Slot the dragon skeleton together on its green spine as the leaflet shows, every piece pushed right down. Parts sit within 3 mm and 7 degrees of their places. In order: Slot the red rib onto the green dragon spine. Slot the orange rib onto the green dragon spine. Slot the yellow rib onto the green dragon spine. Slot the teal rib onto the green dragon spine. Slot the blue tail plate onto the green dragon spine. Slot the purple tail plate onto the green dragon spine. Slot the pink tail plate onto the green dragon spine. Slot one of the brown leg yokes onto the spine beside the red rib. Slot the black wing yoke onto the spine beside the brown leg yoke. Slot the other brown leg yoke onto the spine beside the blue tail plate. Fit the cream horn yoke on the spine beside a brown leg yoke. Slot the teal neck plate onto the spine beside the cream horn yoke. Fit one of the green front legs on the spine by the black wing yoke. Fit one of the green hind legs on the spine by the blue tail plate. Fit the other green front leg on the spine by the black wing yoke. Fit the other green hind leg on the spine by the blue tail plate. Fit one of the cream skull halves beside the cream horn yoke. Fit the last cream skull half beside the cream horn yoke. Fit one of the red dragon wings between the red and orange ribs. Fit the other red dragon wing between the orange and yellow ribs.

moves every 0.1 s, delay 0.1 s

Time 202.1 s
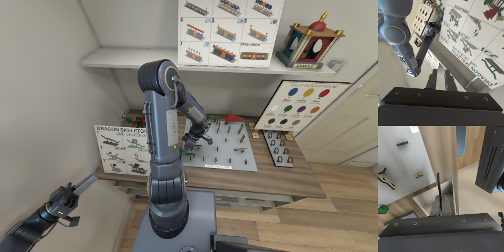C549 R492662330457586471480460410003e479547327 L409624290568485572442549565018e392589187 E414549

R480469470505495510500 L505498503
R467468477504493511500 L504499502
R459470482503493511500
R455472485500492511500
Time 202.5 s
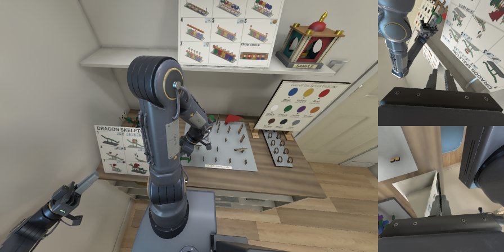C549 R481649319447580473494464407003e482537307 L411624291568484572444552565018e392590188 E414549

R455474486496492510500
R453475487492492510500
R453476487490492511500
R453476487490492512500
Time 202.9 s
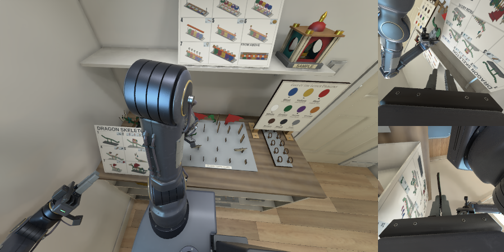C549 R461638313440570460511458410003e487533292 L411624291568484572444552565018e392590188 E414549

R452475486490492513500
R452476486490493513500
R452475486490494513500
R452474486491494514500 L501499499
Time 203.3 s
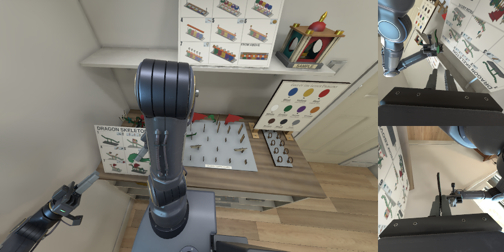C549 R442629308436554446528450418003e489534295 L411624291568484572444552565018e392590188 E414549

R452475487491495515500
R454476487491495514500
R459477489491496513500
R466481491493498511500
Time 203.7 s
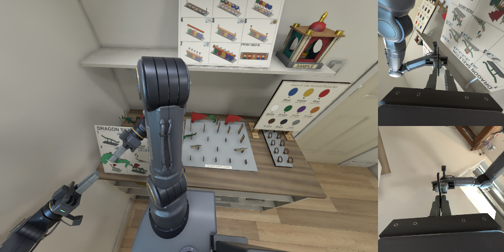C549 R420617301433530432547447429003e487536302 L411624291568484572444552565018e393590188 E414549

R472485493494498509500
R482490495496499506500
R489494496498500504500
R496497498
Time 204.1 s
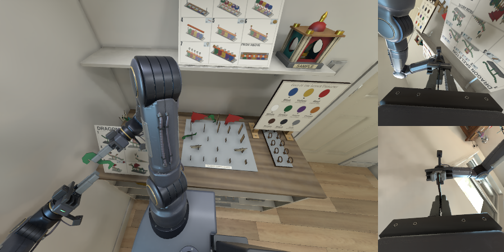C549 R409612299432517429555448435003e482537308 L411624291568484572444552565018e393590187 E414549

hold
hold
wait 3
L507498503500501500500
L513497507501501500500
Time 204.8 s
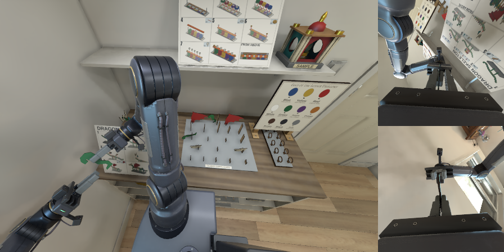C549 R409611299432516429555448435003e481537309 L411624291568484572444552565018e393590188 E414549

R501499499 L515497510
L513497510
L513496511
L512496510
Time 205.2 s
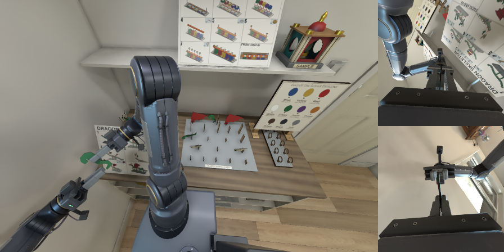C549 R409611299432516429555448435003e481537309 L415623295569483571445552566018e393590190 E414549

L509497507
L505499504
L503499501
hold
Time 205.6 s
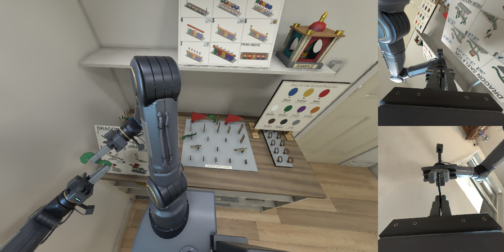C549 R409611299432516429555448435003e481537309 L420622299569483571445552566018e393590193 E414549

hold
L501499499500500500482
hold
hold
hold
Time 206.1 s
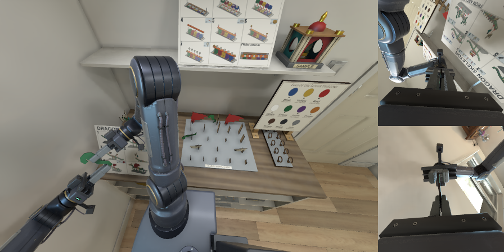C549 R409611299432516429555448435003e481537309 L420622299569483571445552565009e393590193 E414549

hold
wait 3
R501499499500500500520
hold
hold
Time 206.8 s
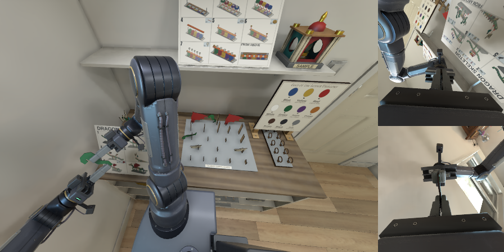C549 R409611299432516429555448435004e481537309 L420622299568483571445552565003e393590193 E414549

hold
hold
hold
R504498504
R511497512
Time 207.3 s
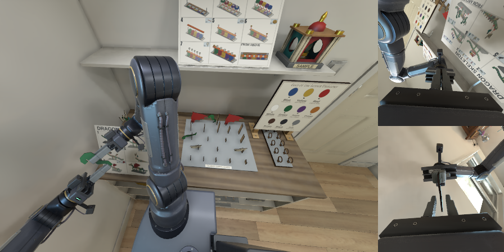C549 R409611299432516429555448435023e481537309 L420622299569483571445552565003e393590193 E414549

R517496518500499498500 L501501498498501502500
R522496520502496495500 L502504497496503504500
R522497516505493492500 L504507495493504507500
R519499511507492490500 L508511493490505510500
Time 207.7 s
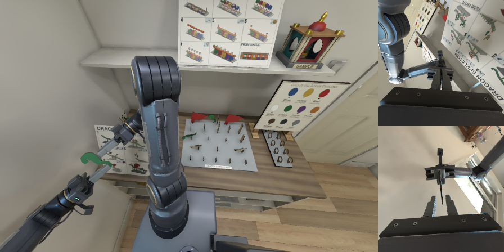C549 R415610306434520428555447436023e482537308 L420623299570487570445552565003e394588194 E414549

R515500505508492489495 L510513491489507512500
R512501501510491489500 L511513491489508513500
R510502499510490490500 L510513491489508512500
R508502497510490490500 L510513490489509511500
